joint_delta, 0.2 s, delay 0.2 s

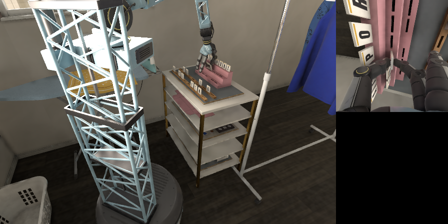R joints 22 69 15 75 -39 29 -122, 877 -214 125, 18 -13 -98, -71 67 -22, 1, tips 0 -14 175, 30 103 173, 0 11 178, -30 95 176. Torso joints 757. Base. Camera -605 -570 709, 73 37 -57, 42 -90 -4

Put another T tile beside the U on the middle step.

R495498495504499500506504t500498500i500497501m500501500r500500500 B500500500
